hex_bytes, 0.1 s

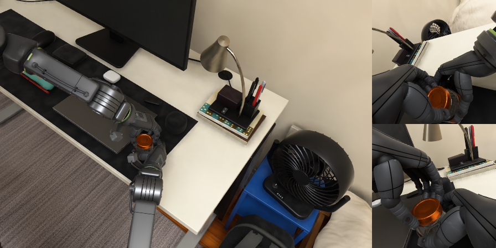R -45 785 545, -55 50 67, 77 -1 63, 52, tips 13 8 104, 17 71 105, 4 74 106, -10 71 102, -23 68 92. L -43 750 543, -1 100 -1, -94 -2 -33, 42, tips 15 -12 105, 17 -66 105, 3 -67 105, -10 -61 102, -23 -62 92. Camera 824, 8 77 63, 99 -11 0

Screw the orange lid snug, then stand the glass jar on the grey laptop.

8008008008008008008A78008008008008008008008008008008008008008008007FE80480180980A976A84800800800800800800800800800800800800800800800
